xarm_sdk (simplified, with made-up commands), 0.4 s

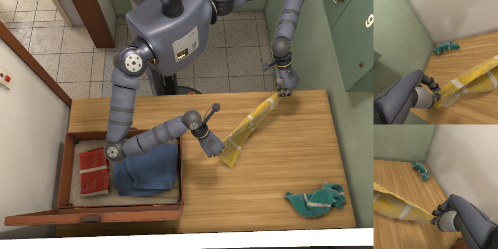R 465 -132 233, -3 17 -98, 100 1 -3, 0, tips 14 45 124, 22 54 127, 3 51 126, -12 47 122, -28 49 109. L 461 253 233, -3 -11 -99, -100 -2 3, 0, tips 16 -44 124, 23 -57 126, 10 -59 127, -12 -49 122, -27 -51 110. Base. Camera 661 -430 1402, -28 21 -94, 65 76 -2
right.set_servo_cartesian([465.5, -132.1, 232.7, -178.3, -10.0, 90.2])
right.set_gripper_position(0)
right.move_thumb(13.7, 45.0, 124.0)
right.move_index(21.9, 53.7, 126.6)
right.move_middle(2.7, 50.8, 125.9)
right.move_ring(-12.4, 46.6, 121.8)
right.move_little(-28.0, 49.2, 109.3)
left.set_servo_cartesian([461.4, 253.4, 232.6, 178.3, -6.1, -88.8])
left.set_gripper_position(0)
left.move_thumb(15.7, -44.2, 123.6)
left.move_index(22.8, -57.3, 125.6)
left.move_middle(9.6, -59.5, 127.4)
left.move_ring(-12.1, -49.2, 122.1)
left.move_little(-27.2, -51.1, 109.6)
base.move(0.0, 0.0, 0.0)

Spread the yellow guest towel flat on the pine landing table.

right.set_servo_cartesian([462.0, -131.7, 280.5, -176.1, -9.7, 89.7])
right.move_thumb(21.9, 87.9, 96.2)
right.move_index(18.3, 24.4, 111.5)
right.move_middle(5.8, 35.8, 117.9)
right.move_ring(-12.4, 47.3, 121.8)
right.move_little(-27.9, 50.0, 109.3)
left.set_servo_cartesian([456.8, 253.5, 281.3, 176.2, -5.8, -89.1])
left.move_thumb(21.6, -84.6, 96.3)
left.move_index(19.3, -33.0, 113.1)
left.move_middle(5.3, -39.8, 117.7)
left.move_ring(-12.1, -49.2, 122.0)
